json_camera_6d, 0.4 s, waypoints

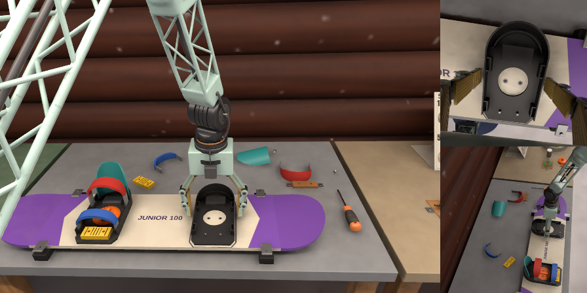R -17 200 958, 3 86 52, 100 0 -5, 142. Camera 717, -3 -86 -51
{"arm": {"position": [-0.017, 0.200, 0.958], "rotation": [0.042, -0.517, 0.855, 0.999, -0.004, -0.051], "gripper": 0.142}}

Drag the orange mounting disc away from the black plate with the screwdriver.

{"arm": {"position": [-0.017, 0.188, 0.951], "rotation": [0.046, -0.518, 0.854, 0.998, -0.001, -0.055], "gripper": 0.142}}
